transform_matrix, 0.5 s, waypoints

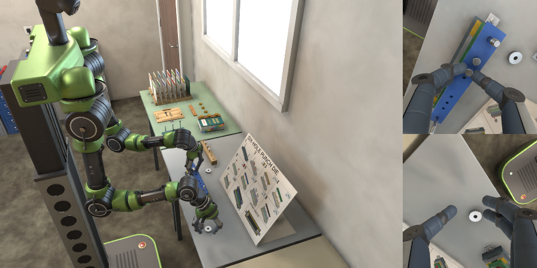R 422 -357 892, 0 0 -100, -85 52 0, 38, tips 0 -28 145, 12 27 146, -12 27 146. L 482 -8 913, -1 0 -100, 90 43 -1, 15, tips 0 10 145, 12 -13 146, -12 -32 146. Base. Camera 167 -1119 1935, 25 78 -57, 95 -32 -2
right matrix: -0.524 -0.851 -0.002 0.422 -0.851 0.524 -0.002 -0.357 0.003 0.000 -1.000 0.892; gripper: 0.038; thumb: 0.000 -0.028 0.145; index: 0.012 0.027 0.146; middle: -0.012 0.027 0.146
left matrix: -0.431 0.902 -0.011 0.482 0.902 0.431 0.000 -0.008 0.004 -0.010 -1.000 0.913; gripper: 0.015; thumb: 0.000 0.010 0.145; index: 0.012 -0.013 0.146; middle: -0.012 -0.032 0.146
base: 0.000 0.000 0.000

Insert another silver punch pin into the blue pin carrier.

right matrix: -0.524 -0.852 -0.001 0.422 -0.852 0.524 -0.002 -0.357 0.003 0.000 -1.000 0.891
left matrix: -0.433 0.898 -0.077 0.484 0.900 0.436 0.026 -0.010 0.057 -0.058 -0.997 0.912; gripper: 0.000; thumb: 0.000 0.007 0.144; index: 0.012 -0.009 0.143
